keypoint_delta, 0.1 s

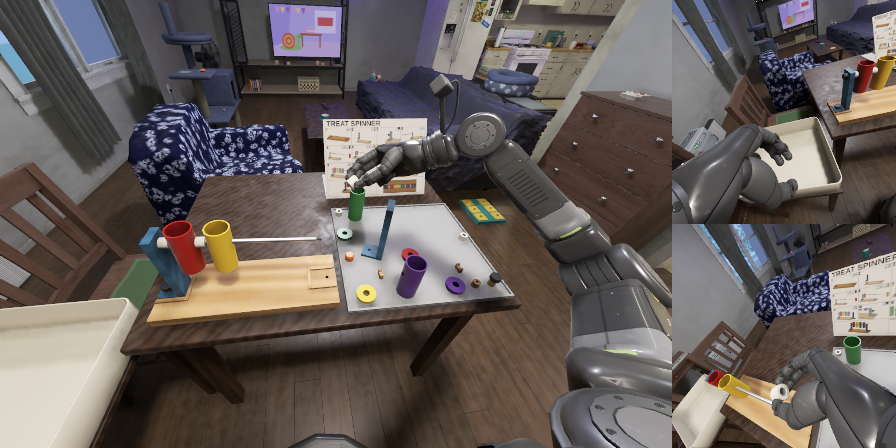R 51 257 418, -78 50 -39, -31 23 92, 16, tips 15 32 124, 24 64 125, 6 63 125, -10 43 55, -22 42 51. L -587 304 -23, 32 94 13, 37 0 -93, 26, tips 15 -26 124, 24 -67 126, 6 -67 126, -10 -41 66, -21 -39 60. Base. Head -21 37. Camera 579, 2 67 75, 100 -4 0

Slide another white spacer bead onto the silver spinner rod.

R509539488475470520486467492t501511496i499493498m500494498r500500500l500500500 L500500500502500496498500504t500500500i500500500m500500500r500500499l500500500 B500500500
